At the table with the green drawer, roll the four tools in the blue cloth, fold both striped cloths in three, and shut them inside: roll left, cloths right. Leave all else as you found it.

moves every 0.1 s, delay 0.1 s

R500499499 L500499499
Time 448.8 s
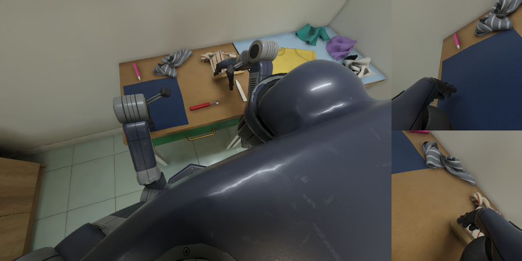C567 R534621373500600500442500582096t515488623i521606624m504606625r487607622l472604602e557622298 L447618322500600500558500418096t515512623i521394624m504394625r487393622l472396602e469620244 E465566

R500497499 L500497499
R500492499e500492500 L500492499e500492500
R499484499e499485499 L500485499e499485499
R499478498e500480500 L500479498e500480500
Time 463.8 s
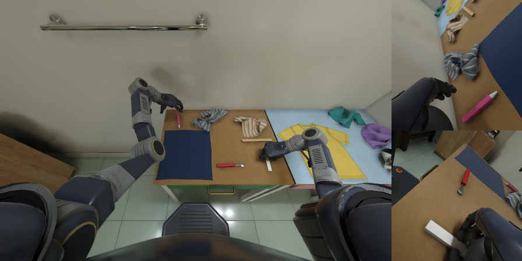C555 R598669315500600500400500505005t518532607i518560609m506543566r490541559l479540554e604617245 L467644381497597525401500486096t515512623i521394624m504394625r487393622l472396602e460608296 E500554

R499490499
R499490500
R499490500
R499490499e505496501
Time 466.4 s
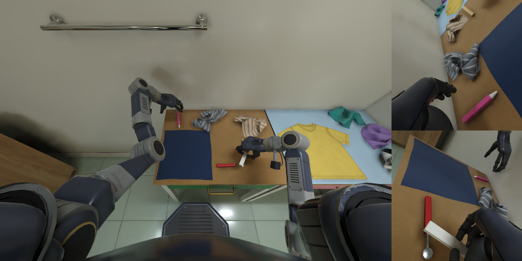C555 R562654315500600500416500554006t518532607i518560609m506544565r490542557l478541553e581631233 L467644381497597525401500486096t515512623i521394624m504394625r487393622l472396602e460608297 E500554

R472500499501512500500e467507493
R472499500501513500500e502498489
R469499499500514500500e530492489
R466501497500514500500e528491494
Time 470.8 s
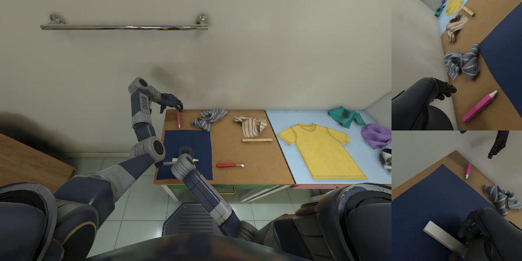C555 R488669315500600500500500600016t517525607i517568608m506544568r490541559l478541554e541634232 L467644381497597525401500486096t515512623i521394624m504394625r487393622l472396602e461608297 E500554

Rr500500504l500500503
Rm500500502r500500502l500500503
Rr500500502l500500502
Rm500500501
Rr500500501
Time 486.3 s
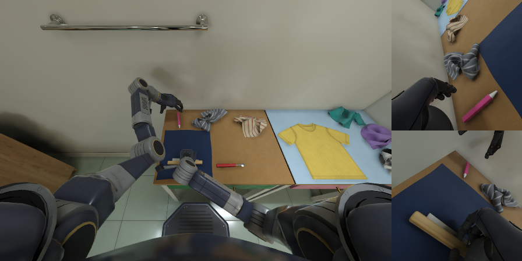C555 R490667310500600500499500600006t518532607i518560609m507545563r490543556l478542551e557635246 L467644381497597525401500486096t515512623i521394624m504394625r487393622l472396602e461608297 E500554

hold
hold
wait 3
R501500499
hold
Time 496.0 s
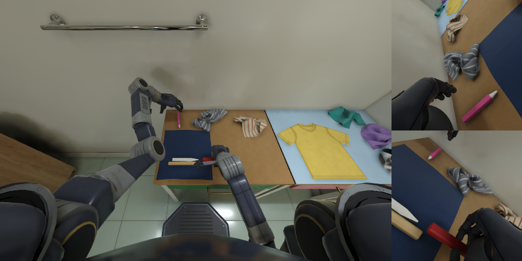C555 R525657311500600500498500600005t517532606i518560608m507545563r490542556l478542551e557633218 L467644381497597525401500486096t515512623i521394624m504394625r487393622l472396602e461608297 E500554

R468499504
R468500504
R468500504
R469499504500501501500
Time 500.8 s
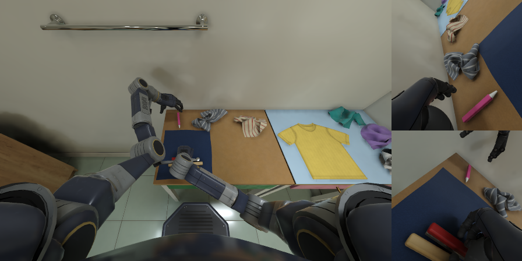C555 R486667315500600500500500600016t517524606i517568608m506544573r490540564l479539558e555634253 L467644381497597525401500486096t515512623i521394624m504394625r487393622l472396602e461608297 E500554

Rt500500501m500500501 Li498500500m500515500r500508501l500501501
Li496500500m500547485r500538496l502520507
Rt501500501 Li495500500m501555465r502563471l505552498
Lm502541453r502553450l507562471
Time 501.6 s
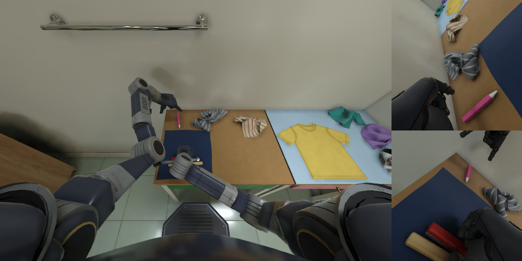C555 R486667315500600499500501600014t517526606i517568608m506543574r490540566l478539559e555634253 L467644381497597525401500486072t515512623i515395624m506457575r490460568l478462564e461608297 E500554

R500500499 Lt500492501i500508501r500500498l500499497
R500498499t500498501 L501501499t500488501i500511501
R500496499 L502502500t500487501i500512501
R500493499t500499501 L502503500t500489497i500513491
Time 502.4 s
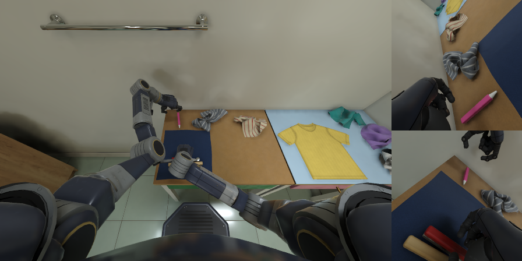C555 R486663315500600500500500600014t517526607i517568608m506543574r490540566l478539559e554634254 L468646382497597525401500486032t517486612i516422610m506457575r490460566l479461560e461608297 E500554

R505490498 L503504500t501490497i501508499
R510490497 L503504500t500495499i501506498m500500498r500500499l500500499
R515490495 L503505500t500500499i500502500m500500499r500499500l500500499
R519490495 L504505500t500500499r500500501l500500501
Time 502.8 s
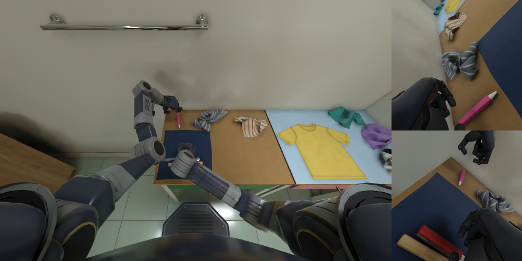C555 R489659314500600500500500600014t517527606i517568608m506543574r490540566l478539559e555634253 L469649382497597525401500486018t517477607i517432607m506457574r490460565l479461559e461608296 E500554

R521491495 L503504501t500499500m500500501r500500501l500500501
R520491494 L503504500t500498500i500502500
R520492493 L503504500t501491498i502510496m500500498r500500498l500500498
R521493492 L503505500t500498500i500499500m500499500r500500499l501500500
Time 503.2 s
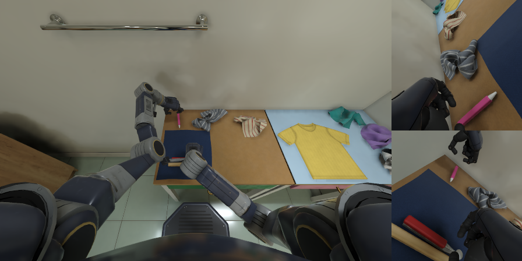C555 R498655312499600500500500600014t517527606i517568608m506543574r490540566l478539559e557635245 L470651383497597525401500486016t517476606i517433608m506457574r490460566l478461560e461608296 E500554

R521494491 L503504501m500500501r500500501
R520495490 L503504500t500503501r500500501l500500501
R521496490 L503504500
R521496490 L503505500
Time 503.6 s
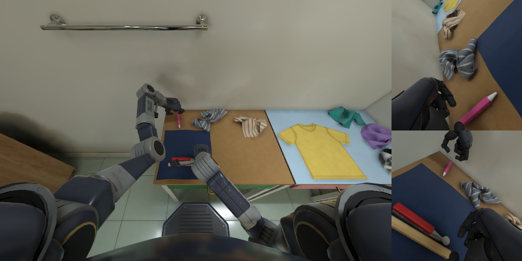C555 R507652308499600500500500600014t517527606i517568608m506543574r490540566l478539559e559636234 L472654384497597525401500486015t517475606i517431608m506457575r490460566l479461560e461608297 E500554

R520496490 L503505500
R520496490 L503504501
R521497490 L503504501
R521497490 L503505500
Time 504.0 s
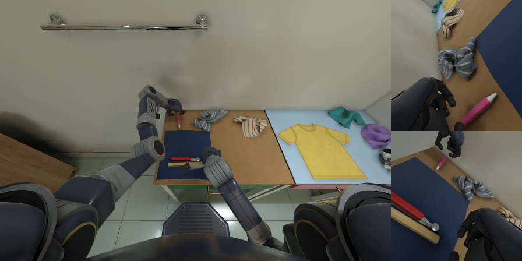C555 R516651304499600500500500600014t517527606i517568608m506543574r490540566l478539559e559634222 L473656385497597525401500486016t517475606i517431608m506457575r490460566l478461560e461608297 E500554

R520496490e496493476 L503505500
R518496491e495493478 L503504500
R515497492 L502502500
R511498494 L501501500
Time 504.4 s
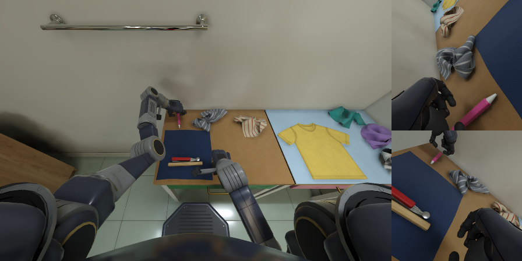C555 R525649300499600500500500600014t517527606i517568608m506543574r490540566l478539559e558630211 L474658385497597525401500486016t517475606i517431608m506457575r490460566l478461560e461608297 E500554

R506499497 L501501500
R502499499 L500500499
hold
hold
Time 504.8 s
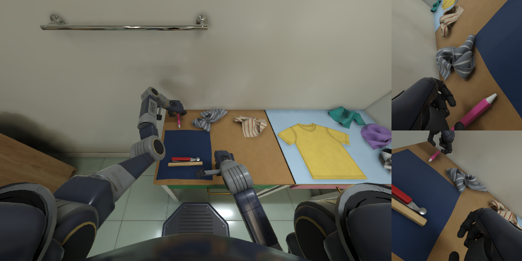C555 R527649299500600500500500600014t517527606i517568608m506543574r490540566l478539559e557629208 L474659385497597525401500486016t517475606i517431608m506457575r490460566l478461560e461607297 E500554

hold
hold
hold
R499500499 L501499499
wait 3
L500503499
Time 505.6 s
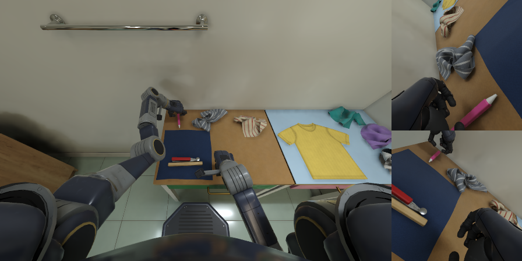C555 R527649299500600500500500600014t517527606i517568608m506543574r490540566l478539559e557629208 L475659385497597525401500486016t517475606i517431608m506457575r490460566l478461560e461607297 E500554

L500507500
L499510501
R500500499 L499512502
L500514502
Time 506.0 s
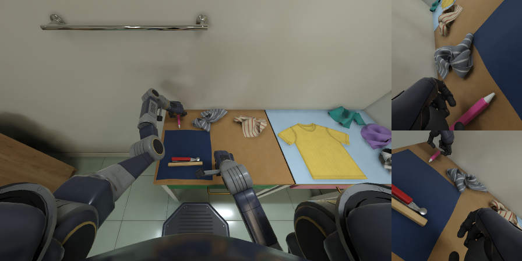C555 R527649299500600500500500600014t517527606i517568608m506543574r490540566l478539559e557629208 L475661386497597525401500486016t517475606i517431608m506457575r490460566l478461560e460607298 E500554

L500513501
L500511500
L500508499
L500506499
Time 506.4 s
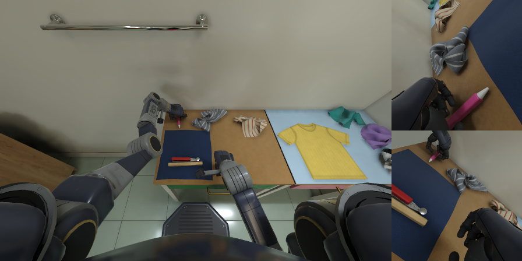C555 R527649299500600500500500600014t517527606i517568608m506543574r490540566l478539559e557629208 L474667387497597525401500486016t517475606i517431608m506457575r490460566l478461560e458605299 E500554

L500504499
L500501499
hold
hold
Lt500496500i500504500
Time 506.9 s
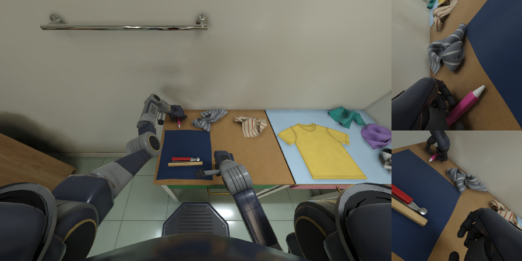C555 R527649299500600500500500600014t517527606i517568608m506543574r490540566l478539559e557629208 L474670387497597525401500486016t517475606i517431608m506457575r490460566l478461560e458605299 E500554

Lt500495500i500505500
Li500505500
Li500505500
Lt500499500i500505500
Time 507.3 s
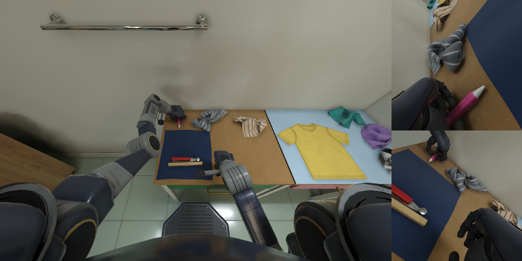C555 R527649299500600500500500600014t517527606i517568608m506543574r490540566l478539559e557629208 L474670387497597525401500486009t517470606i518436608m506457575r490460566l478461560e458605299 E500554

Lt501498500i501505500
Lt501497500i501505500
Lt500497500i501505500
Lt499500500i500501500
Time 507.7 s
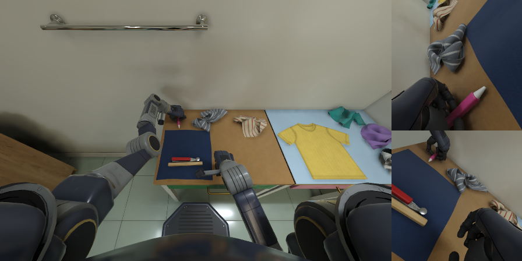C555 R527649299500600500500500600014t517527606i517568608m506543574r490540566l478539559e557629208 L474670387497597525401500486004t518468606i518441608m506457575r490460566l478461560e458605299 E500554

Lt500499498i500502498m500500499r500500499l501500499
Lt500496497i500504497m500500497r500500497l501500497
Lt501496498
Lt501496499i501505498m500500497r500500497l501500497
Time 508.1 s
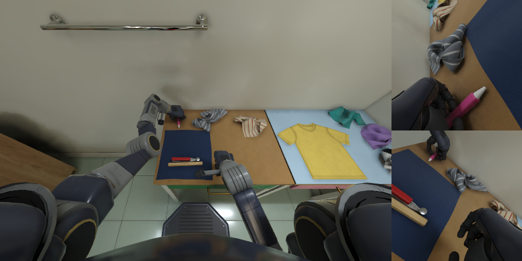C555 R527649299500600500500500600014t517527606i517568608m506543574r490540566l478539559e557629208 L474670387497597525401500486003t518467606i518442608m506457573r490460564l479461558e458605299 E500554

Lt500497499m500500497r500500497l501500497
Lm500500497r500500497
Lm500500497r500500497l500500498
Lm500500497r500500497l500500498
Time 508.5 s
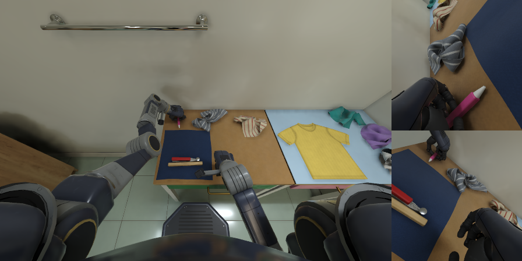C555 R527649299500600500500500600014t517527606i517568608m506543574r490540566l478539559e557629208 L474670387497597525401500486003t518467606i518442608m507457569r490460561l479461555e458605300 E500554

hold
R501499499 L500498499m500500497r500499498l500499498
R503499499 L500497499
R506500499 L500494499
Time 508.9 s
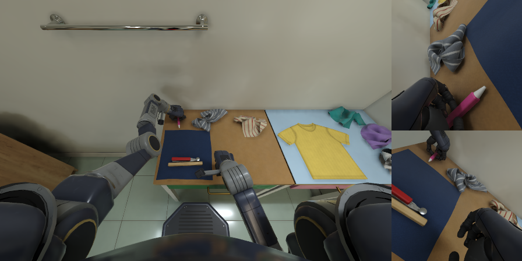C555 R527649299500600500500500600014t517527606i517568608m506543574r490540566l478539559e557629208 L474670387497597525401500486003t518467606i518442608m507457566r490460558l479460552e458605299 E500554

R507499499 L500491499m500499498r499499499l500499499
R509499499 L501490498
R509499499 L501490498
R509499499 L500490498500499500500m500499499r500499499l500499499
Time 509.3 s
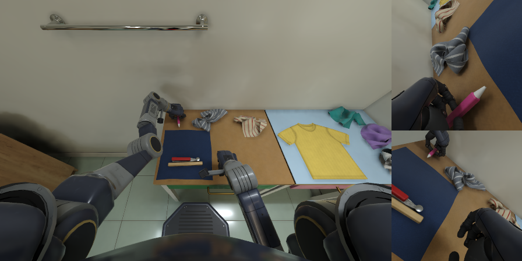C555 R531649299500600499500501600014t517527606i517568608m506543574r490540566l478539559e557628206 L475666387497597526401500486003t518467606i518442608m507456563r490459557l478459551e459606299 E500554

R509499499 L499489496500498500500
R509499499 L500488489500496500500
R509499499 L501486481500493500500
R509499499 L501485473500490500500
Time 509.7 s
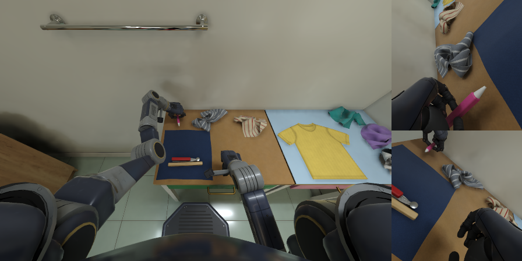C555 R535648299500600500500500600014t517527606i517568608m506543574r490540566l478539559e556627204 L475661383495597525402500481003t518467606i518442608m507455563r490458556l478458551e461609295 E500554

R509498499 L501485469500488500500e516525467
R509498499 L502488469500487500500
R509499499 L504492471499486500500
R509500499 L505497473499485500500
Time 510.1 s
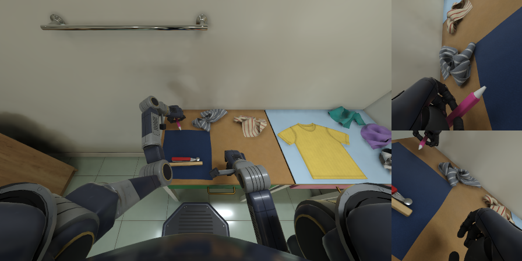C555 R539648299500600500500500600014t517527606i517568608m506543574r490540566l478539559e555627203 L475656371491597525407501463003t518467606i518442608m507455563r490458556l478458551e467621281 E500554

R509499499 L506500474500485500500
R508499499 L507500475500486500500
R509499499 L507499475499486500500
R509499500 L506500475499485500500
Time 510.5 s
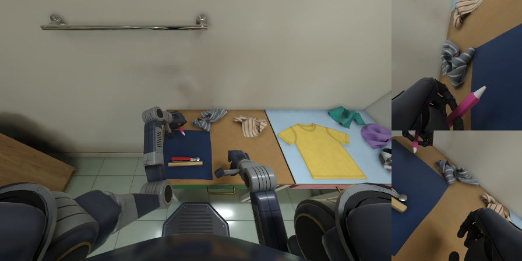C555 R542648299499600500500500600014t517527606i517568608m506543574r490540566l478539559e554626202 L478655359486597521418500443003t518467606i518442608m507455563r490458556l478458551e468629266 E500554

R509499500 L506500475500485501500
R509499499 L507500475500486501500
R508499499 L507500475500486500500
R508499499 L506500475500485500500
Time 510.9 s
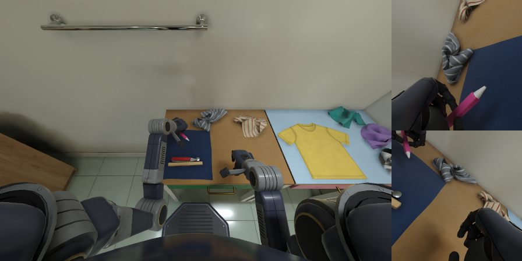C555 R547647299500600500500500600014t517527606i517568608m506543574r490540566l478539559e552626202 L480655348481597517433500426003t518467606i518442608m507455563r490458556l478458551e465633253 E500554

R509499499 L506500475500485500500
R509499499 L506500475500486500500
R509499500 L506500475499486500500
R509499500 L507500475499485500500
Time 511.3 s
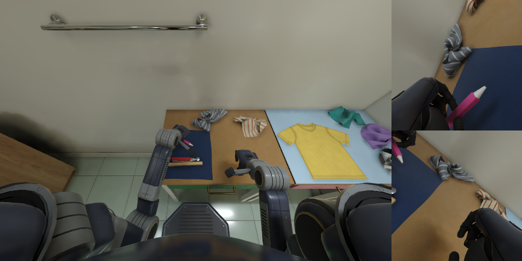C555 R551647299500600500500500600014t517527606i517568608m506543574r490540566l478539559e551626202 L483655337477596513451500413003t518467606i518442608m507455563r490458556l478458551e458635243 E500554

R509499499 L507500475500485500500
R509499499 L506500475500485500500
R509498499 L506500475500485500500
R508499499 L506500475500486500500
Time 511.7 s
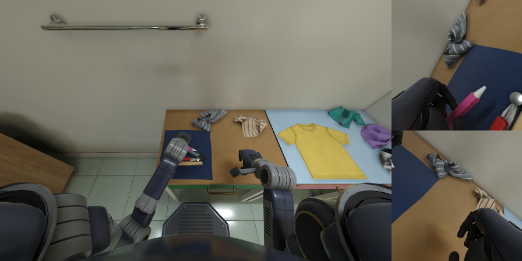C555 R555647300499600500500500600014t517527606i517568608m506543574r490540566l478539559e550626203 L486656326475597507472500404003t518467606i518442608m507455563r490458556l478458551e451636238 E500554

R508499499 L505501475499486500500
R509499499 L504503477499488500500
R509499499 L503506479500490500500
R508499499 L501508481500492500500
